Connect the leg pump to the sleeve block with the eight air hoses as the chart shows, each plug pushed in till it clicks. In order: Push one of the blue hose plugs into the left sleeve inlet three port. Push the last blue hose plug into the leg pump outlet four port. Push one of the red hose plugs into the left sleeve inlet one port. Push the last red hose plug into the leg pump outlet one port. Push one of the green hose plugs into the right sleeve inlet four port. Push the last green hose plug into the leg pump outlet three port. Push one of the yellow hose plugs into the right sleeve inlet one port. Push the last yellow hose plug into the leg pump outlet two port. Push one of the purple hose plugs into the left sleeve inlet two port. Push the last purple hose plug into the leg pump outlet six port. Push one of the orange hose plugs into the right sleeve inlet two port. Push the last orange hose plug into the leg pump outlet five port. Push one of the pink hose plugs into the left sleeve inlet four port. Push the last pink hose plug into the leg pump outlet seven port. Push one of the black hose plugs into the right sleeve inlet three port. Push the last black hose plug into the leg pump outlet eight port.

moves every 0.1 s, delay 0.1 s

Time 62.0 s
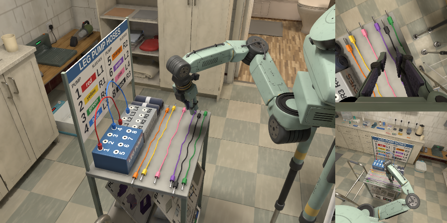C537 R525688501524593527576499435022e590634525

R532509535502485491500e533506505
R528511532502486492500e528506503
R519514525502487492500e519500501
R511519517501488492500e508498500
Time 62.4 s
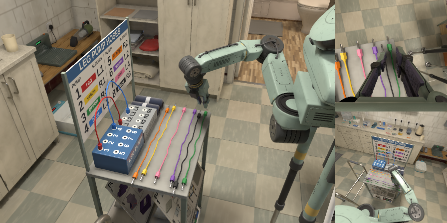C537 R539691516530589535588489454022e605635527

R502521510501490494500e498496498
R497520505501492496500e492499499
R496514501501494497500
R497510500501496498500
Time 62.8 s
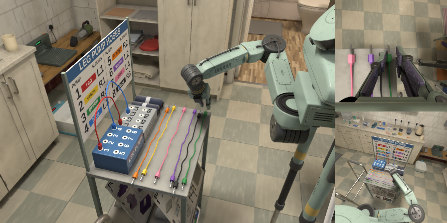C537 R541700521532585541593481468022e606634527

R498505500
hold
hold
hold
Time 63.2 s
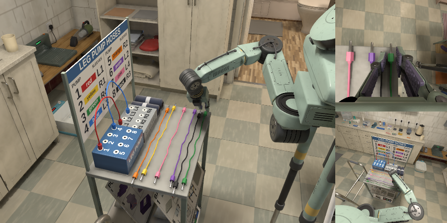C537 R541703521532584543593479471022e604635527

R501503500
R502507499499500500500
R502510498
R502512498
R502512498
